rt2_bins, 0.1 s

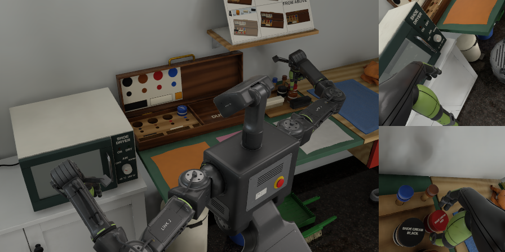R 409 -727 58, -1 -1 -100, 50 -87 1, 57, tips 15 11 124, 24 82 125, 6 83 125, -10 41 66, -21 39 59. L 235 472 123, -6 6 -100, -70 71 9, 96, tips 15 12 123, 21 -106 124, 4 -106 125, -13 -107 122, -28 -104 102. Base. Camera -673 814 1056, 64 -52 -57, -63 -78 0

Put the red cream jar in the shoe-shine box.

0 128 129 128 129 129 128 103 128 128 128 128 128 128 128 128 128 128 128 128 128 128 128 128 128 128 128 128 128 0 128 128 128 128 128 128 128 128 128 128 128 128 128 128 128 128 128 128
